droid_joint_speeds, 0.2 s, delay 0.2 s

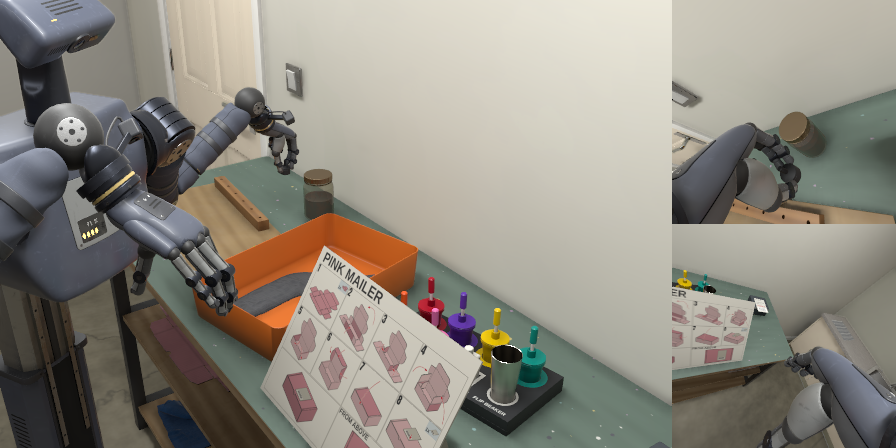R joints 89 54 -50 122 -99 100 -132, 459 -200 1321, 0 0 -100, 97 26 0, 96, tips 15 -12 123, 21 106 124, 4 106 125, -13 107 122, -28 104 102. L joints -38 26 93 106 33 -89 17, 22 731 1071, 0 0 -100, -10 -100 0, 18, tips 14 -30 124, 24 -63 126, 6 -63 125, -10 -42 56, -22 -42 51. Torso joints 831. Base. Camera 982 -782 1783, -42 79 -44, 89 46 -2

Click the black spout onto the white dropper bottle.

[0.00, 0.00, 0.00, 0.00, 0.00, 0.00, 0.00, 0.00, 0.000, 0.000, 0.000, 0.000, 0.000, 0.000, 0.000, 0.000, 0.000, 0.000, 0.000, 0.000, 0.000, 0.000, 0.000, 0.19, 0.23, -0.45, 0.06, 0.06, -0.01, 0.02, 0.96, 0.000, 0.000, 0.000, 0.000, 0.000, 0.000, 0.000, 0.000, 0.000, 0.003, -0.007, -0.003, 0.000, 0.000, 0.000, 0.000, 0.000, 0.000, 0.00]
